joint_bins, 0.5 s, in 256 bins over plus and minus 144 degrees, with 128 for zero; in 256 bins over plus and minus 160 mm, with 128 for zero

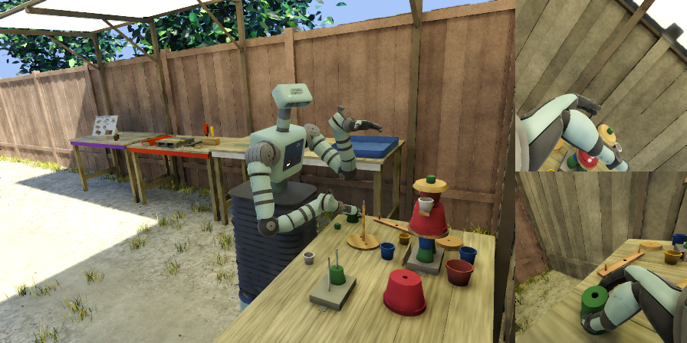R joints 24 24 -44 115 36 -54 81, 401 53 36, -13 74 -66, 99 17 0, 45, tips 13 9 104, 18 65 106, 3 68 105. L joints 65 0 -16 131 38 -117 147, 494 -29 470, 48 -87 -8, -87 -48 5, 81, tips 13 10 103, 18 -89 104, 3 -90 105. Torso joints 184. Base. Camera 922 -1418 728, -56 78 -28, 82 56 -8

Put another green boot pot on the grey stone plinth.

128 128 128 129 129 126 129 83 129 141 126 128 120 126 128 123 127 128 128 128 128 128 128 128 255 128 128 128 128 128 128 128 128 128 128 128 128 128
